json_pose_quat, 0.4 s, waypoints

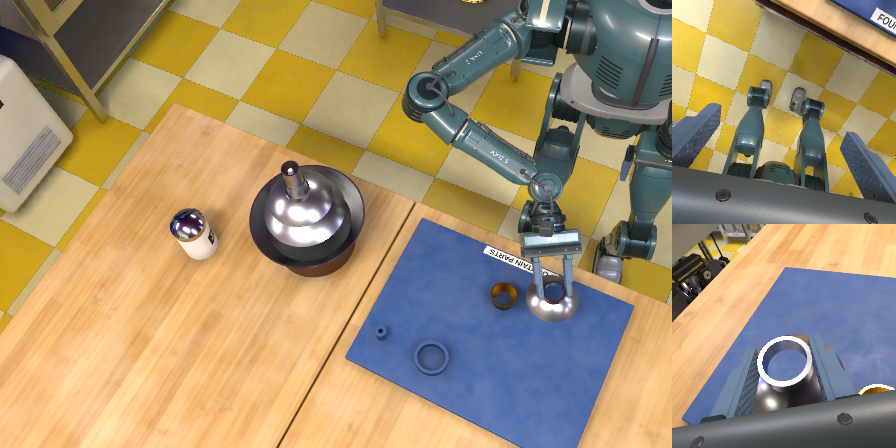R 575 -79 133, 81 29 -50, 34 -94 1, 45. L 347 62 248, 0 0 -100, 0 -100 0, 110. Base. Camera 1182 -144 1539, -40 -26 -88, -30 94 -14
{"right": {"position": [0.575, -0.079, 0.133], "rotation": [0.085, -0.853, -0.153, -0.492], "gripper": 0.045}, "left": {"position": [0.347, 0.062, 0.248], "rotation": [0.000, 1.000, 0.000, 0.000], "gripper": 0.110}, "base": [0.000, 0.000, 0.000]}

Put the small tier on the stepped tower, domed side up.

{"right": {"position": [0.565, -0.209, 0.208], "rotation": [0.031, -0.865, -0.059, -0.498], "gripper": 0.035}, "left": {"position": [0.347, 0.061, 0.248]}}
